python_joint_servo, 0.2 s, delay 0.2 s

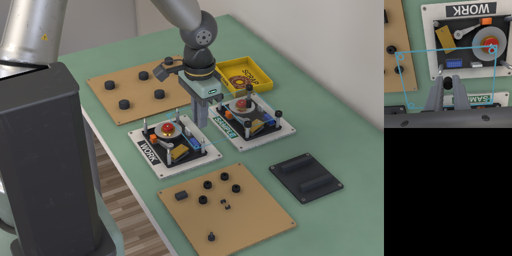R joints 43 29 -37 125 30 35 -12, 151 -394 896, 0 0 -100, 100 1 0, 13. Torso joints 529. Base. Camera -770 95 1657, 71 -36 -60, -46 -89 -2
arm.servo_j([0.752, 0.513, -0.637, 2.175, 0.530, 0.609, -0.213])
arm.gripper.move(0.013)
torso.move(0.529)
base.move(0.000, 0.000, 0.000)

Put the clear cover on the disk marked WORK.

arm.servo_j([0.619, 0.503, -0.601, 2.250, 0.561, 0.538, -0.097])
arm.gripper.move(0.008)
